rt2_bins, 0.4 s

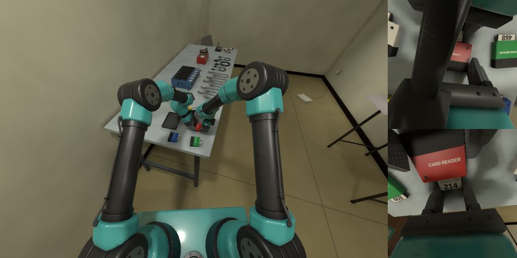R 639 -116 14, 2 7 -100, 94 -35 0, 42. L 661 -36 25, -19 -54 -82, -94 34 0, 69. Camera 47 -4 698, 65 -3 -76, -4 -100 0

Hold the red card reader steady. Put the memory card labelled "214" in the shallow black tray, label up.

0 123 115 133 127 127 128 163 129 128 130 128 128 128 27
